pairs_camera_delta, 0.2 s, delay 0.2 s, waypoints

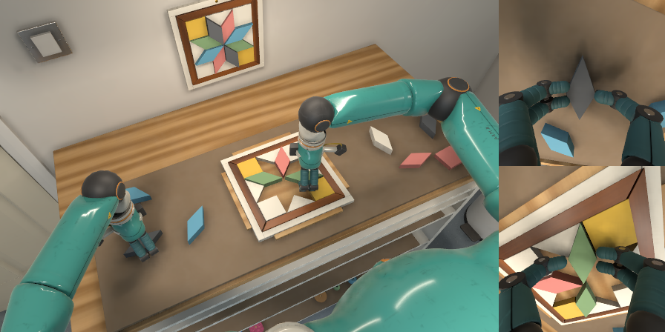R 144 26 895, 3 56 83, 1 83 -56, 39, tips 0 -29 130, 12 27 131, -12 27 131. L -253 182 816, 6 59 81, -61 -62 49, 32, tips 0 25 129, 12 -24 131, -12 -24 130. Base. Camera 778, -6 -59 -81

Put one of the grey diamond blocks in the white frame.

R: position x=+2 y=-6 z=-8 grip=+2 thumb thumb_x=+0 thumb_y=+0 thumb_z=+0 index index_x=+0 index_y=+1 index_z=+0 middle middle_x=+0 middle_y=+0 middle_z=+0 | L: position x=+1 y=-12 z=-13 grip=-15 thumb thumb_x=+0 thumb_y=-9 thumb_z=-4 index index_x=+0 index_y=+8 index_z=-3 middle middle_x=+0 middle_y=+8 middle_z=-3 | base forward=+0 left=+0 turn_left=+0.0
